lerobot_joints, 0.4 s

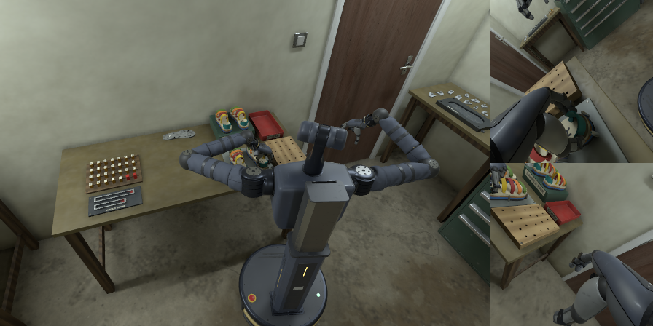R joints 84 83 -64 116 99 -71 -1, 461 -331 169, 0 0 -100, 82 57 0, 82, tips 15 -2 124, 24 95 125, 6 95 125, -10 41 66, -21 39 59. L joints 76 60 -81 125 90 -55 -13, 415 123 31, 0 -1 -100, -27 96 -1, 41, tips 15 -17 124, 24 -72 125, 6 -75 126, -10 -43 56, -22 -41 51. Torso joints 595. Base. Camera -714 337 1143, 71 -7 -70, -6 -100 4
{"right_j1.pos": 83.8, "right_j2.pos": 83.0, "right_j3.pos": -63.7, "right_j4.pos": 115.8, "right_j5.pos": 98.8, "right_j6.pos": -71.2, "right_j7.pos": -1.1, "right_grip.pos": 86, "right_thumb_x.pos": 14.8, "right_thumb_y.pos": -1.9, "right_thumb_z.pos": 124.2, "right_index_x.pos": 23.6, "right_index_y.pos": 95.3, "right_index_z.pos": 125.4, "right_middle_x.pos": 6.2, "right_middle_y.pos": 95.3, "right_middle_z.pos": 125.3, "right_ring_x.pos": -10.2, "right_ring_y.pos": 40.5, "right_ring_z.pos": 65.7, "right_little_x.pos": -21.1, "right_little_y.pos": 39.0, "right_little_z.pos": 59.3, "left_j1.pos": 75.9, "left_j2.pos": 59.8, "left_j3.pos": -80.9, "left_j4.pos": 124.6, "left_j5.pos": 90.3, "left_j6.pos": -54.5, "left_j7.pos": -12.5, "left_grip.pos": 43, "left_thumb_x.pos": 15.4, "left_thumb_y.pos": -17.0, "left_thumb_z.pos": 124.4, "left_index_x.pos": 23.7, "left_index_y.pos": -71.6, "left_index_z.pos": 125.3, "left_middle_x.pos": 6.1, "left_middle_y.pos": -75.3, "left_middle_z.pos": 125.8, "left_ring_x.pos": -10.4, "left_ring_y.pos": -42.8, "left_ring_z.pos": 55.9, "left_little_x.pos": -21.8, "left_little_y.pos": -41.5, "left_little_z.pos": 51.0, "t1.pos": 594.7, "forward.pos": 0.0, "left.pos": 0.0, "turn_left.pos": 0.0}

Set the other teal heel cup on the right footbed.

{"right_j1.pos": 83.7, "right_j2.pos": 82.9, "right_j3.pos": -63.7, "right_j4.pos": 115.8, "right_j5.pos": 98.8, "right_j6.pos": -71.2, "right_j7.pos": -1.1, "right_grip.pos": 85, "right_thumb_x.pos": 14.9, "right_thumb_y.pos": -1.9, "right_thumb_z.pos": 124.2, "right_index_x.pos": 23.5, "right_index_y.pos": 94.9, "right_index_z.pos": 125.3, "right_middle_x.pos": 6.1, "right_middle_y.pos": 95.8, "right_middle_z.pos": 125.2, "right_ring_x.pos": -10.2, "right_ring_y.pos": 40.4, "right_ring_z.pos": 65.8, "right_little_x.pos": -21.3, "right_little_y.pos": 39.3, "right_little_z.pos": 59.0, "left_j1.pos": 75.9, "left_j2.pos": 59.7, "left_j3.pos": -81.0, "left_j4.pos": 124.5, "left_j5.pos": 90.4, "left_j6.pos": -54.5, "left_j7.pos": -12.6, "left_grip.pos": 52, "left_thumb_x.pos": 15.3, "left_thumb_y.pos": -12.1, "left_thumb_z.pos": 124.5, "left_index_x.pos": 23.8, "left_index_y.pos": -76.8, "left_index_z.pos": 125.4, "left_middle_x.pos": 6.1, "left_middle_y.pos": -79.9, "left_middle_z.pos": 125.9, "left_ring_x.pos": -10.6, "left_ring_y.pos": -42.5, "left_ring_z.pos": 56.0, "left_little_x.pos": -21.4, "left_little_y.pos": -41.4, "left_little_z.pos": 51.0, "t1.pos": 594.7, "forward.pos": 0.0, "left.pos": 0.0, "turn_left.pos": 0.0}
